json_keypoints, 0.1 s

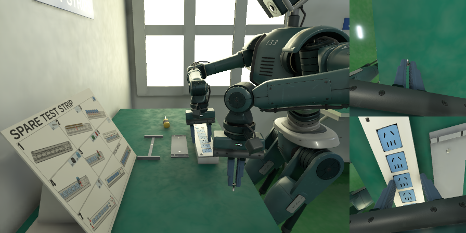R 350 36 42, -9 0 -100, 100 0 -9, 52. L 310 400 87, 0 -1 -100, 99 -13 0, 8. Base. Camera 453 887 402, 0 -96 -30, -100 0 0
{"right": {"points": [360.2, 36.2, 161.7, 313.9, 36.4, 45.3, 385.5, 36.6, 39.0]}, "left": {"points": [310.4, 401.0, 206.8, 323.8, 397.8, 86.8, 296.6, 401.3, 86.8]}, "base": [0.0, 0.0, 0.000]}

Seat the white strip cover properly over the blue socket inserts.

{"right": {"points": [362.3, 37.0, 158.5, 315.2, 36.5, 42.7, 384.6, 36.6, 35.5]}, "left": {"points": [310.5, 401.0, 206.7, 320.2, 398.2, 86.7, 300.4, 400.9, 86.7]}}
